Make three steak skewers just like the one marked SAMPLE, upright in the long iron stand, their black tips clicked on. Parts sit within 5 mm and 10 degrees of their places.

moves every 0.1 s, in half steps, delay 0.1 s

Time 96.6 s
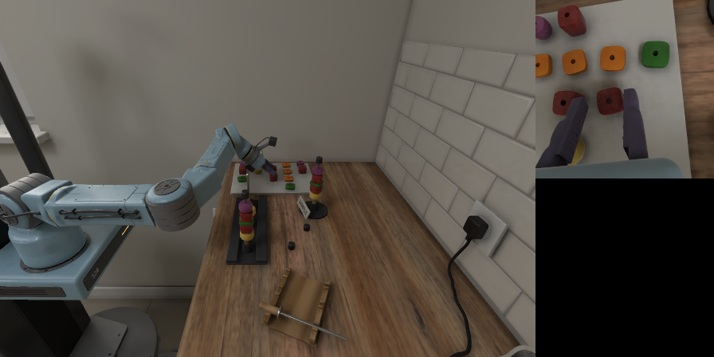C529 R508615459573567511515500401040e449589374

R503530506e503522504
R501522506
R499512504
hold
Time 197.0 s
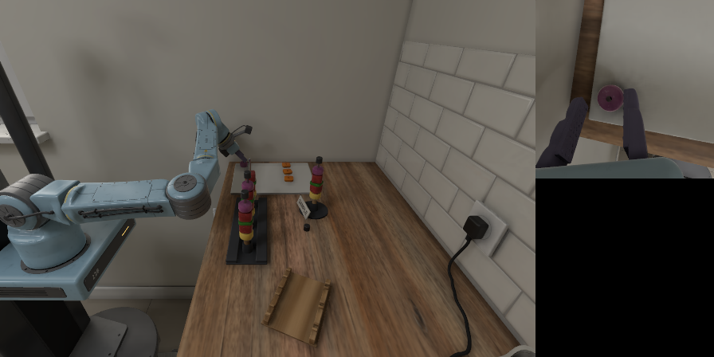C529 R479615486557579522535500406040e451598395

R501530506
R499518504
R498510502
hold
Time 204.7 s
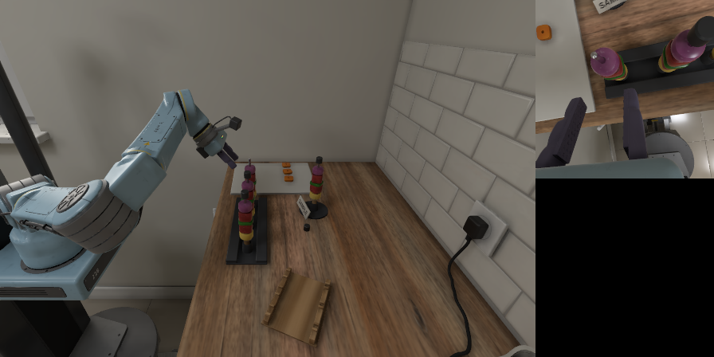C529 R478585417561579501501500400042e430567339

Re469442495
R500498500e467442498
Re468444502
Re467444506
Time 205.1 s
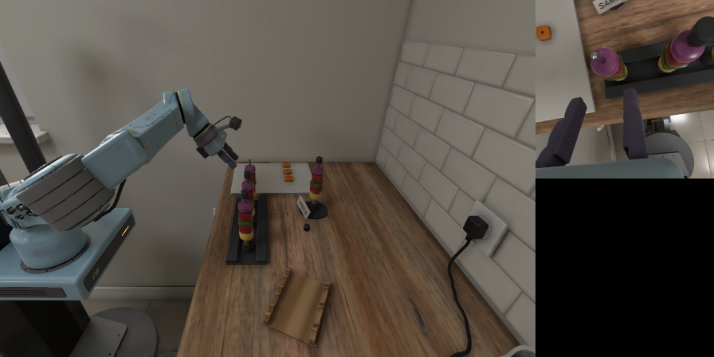C529 R478585417562579501501500400042e422551338

Re465442508
Re464442513
Re464442517
Re463444519
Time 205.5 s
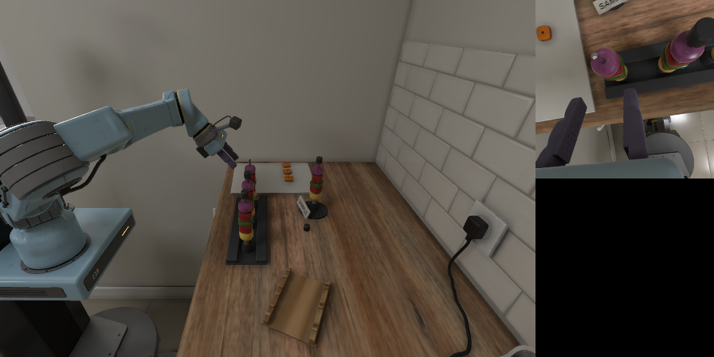C529 R478585417562579501501500400042e414538341

Re465448522
Re477468516
hold
R500500500
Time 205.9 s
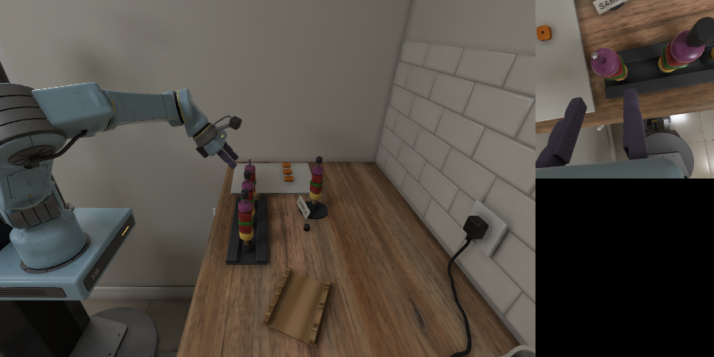C529 R478585417561579501501500400042e409531345

hold
hold
R508494497500496500486
R517486493500490498500
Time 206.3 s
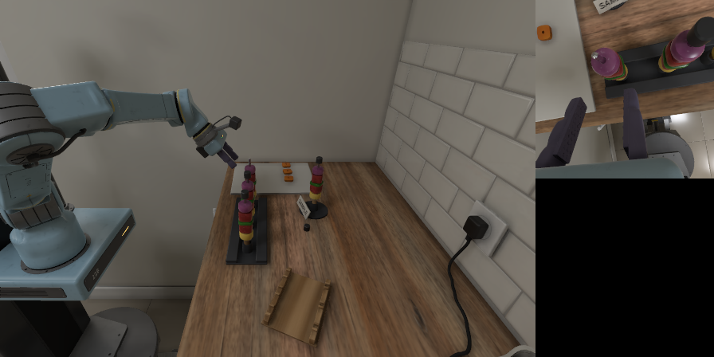C529 R479584417561579502503500400040e409532344

R532476484502482498500
R547466477501474496500
R556464472501468496500e523562455
R560468473501466496500e529572458
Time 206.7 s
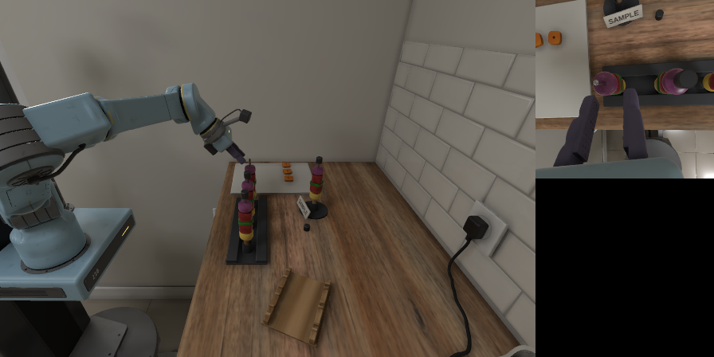C529 R486578413562577511518500402028e410537339

R562478471501466494500e531574466
R562484471503466493500e532576472
R560490469503464493500e533578480
R560496469503464493500e535576490
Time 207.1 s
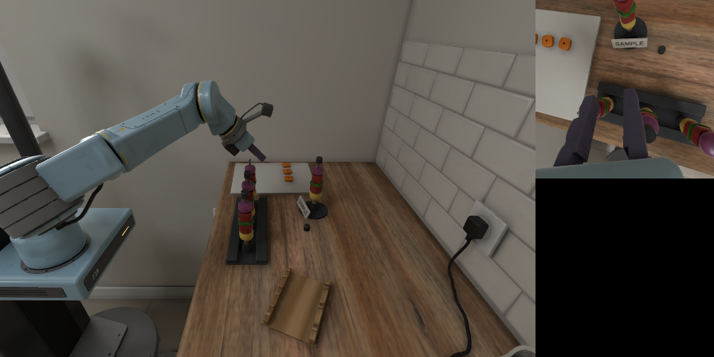C529 R501573406559574531546500411028e419557330

R560506471503466495500e538576499
R560516473503466495500
R558534471503464495500
R556554472503466495500
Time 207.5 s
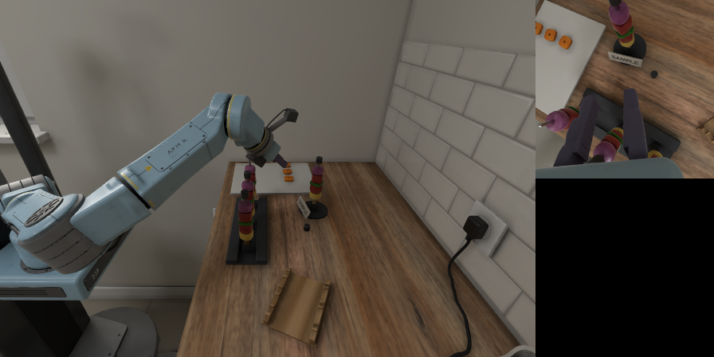C529 R514577399551571548568501427028e427574331

R549572477503472495500
R541588480503476495500e524586512
R533594482504478497500e521588515
R532596484502480498500
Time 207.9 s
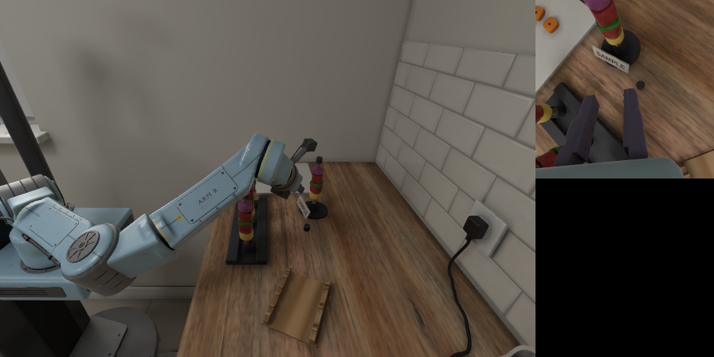C529 R524595394542568560581501442028e433592334

R528590487502484498500
R522576488502486500500
R515554491502490500500
R509532496500494500500
